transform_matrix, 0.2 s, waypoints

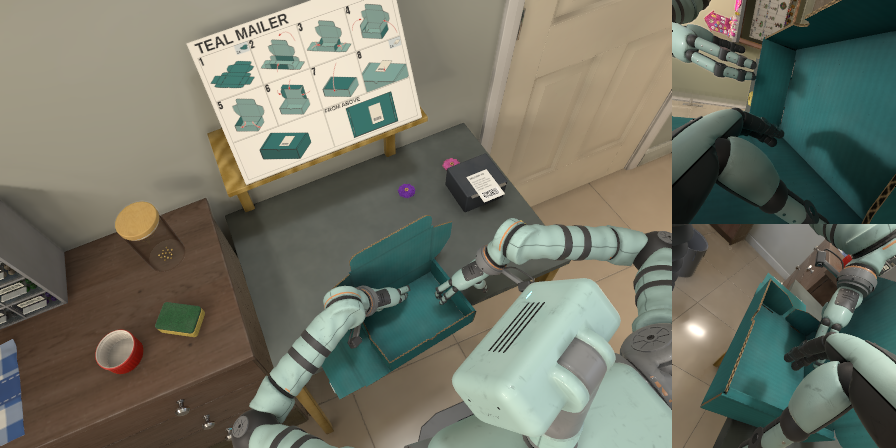R 401 -89 853, 0 -2 -100, 18 98 -2, 81, tips 12 -11 103, 18 89 104, 3 90 105. L 478 69 817, 43 -7 -90, 12 99 -2, 81, tips 12 10 103, 18 -89 104, 3 -89 105. Base. Camera 41 224 1876, 54 -10 -84, -35 -93 -12
right matrix: -0.984 0.180 -0.005 0.401 0.180 0.984 -0.019 -0.089 0.001 -0.019 -1.000 0.853; gripper: 0.081; thumb: 0.012 -0.011 0.103; index: 0.018 0.089 0.104; middle: 0.003 0.090 0.105
left matrix: -0.895 0.118 0.430 0.478 0.098 0.993 -0.068 0.069 -0.435 -0.019 -0.900 0.817; gripper: 0.081; thumb: 0.012 0.010 0.103; index: 0.018 -0.089 0.104; middle: 0.003 -0.089 0.105
base: 0.000 0.000 0.000

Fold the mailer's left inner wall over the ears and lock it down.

right matrix: -0.985 0.173 -0.007 0.411 0.173 0.985 -0.016 -0.077 0.004 -0.017 -1.000 0.853; thumb: 0.013 -0.011 0.103
left matrix: -0.901 0.110 0.420 0.494 0.091 0.994 -0.066 0.067 -0.425 -0.022 -0.905 0.815; thumb: 0.012 0.010 0.104; index: 0.017 -0.088 0.104; middle: 0.003 -0.090 0.105
base: 0.000 0.000 0.001
